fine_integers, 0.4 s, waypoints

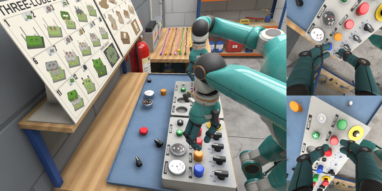R 410 -118 956, -1 1 -100, -89 -45 1, 28, tips 0 -23 145, 12 22 147, -12 22 146. L 410 339 988, 0 0 -100, -79 -62 0, 21, tips 0 20 145, 12 -18 147, -12 -19 147. Base. Camera 460 786 1435, 20 -82 -54, -98 -19 -8
40961,-11762,95638,26752,-16450,-216,2788,0,-2281,14514,1151,2226,14652,-1152,2208,14632,40976,33903,98789,-28222,13736,-41,2105,0,1971,14537,1152,-1833,14651,-1151,-1855,14659,0,0,0

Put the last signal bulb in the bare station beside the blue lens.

40783,-21738,91834,25863,-17769,-35,1262,0,-1072,14197,1151,1175,14447,-1152,1136,14432,40946,33883,98815,-28214,13735,-32,2117,0,1927,14567,1152,-1860,14694,-1151,-1838,14700,3,-2,1
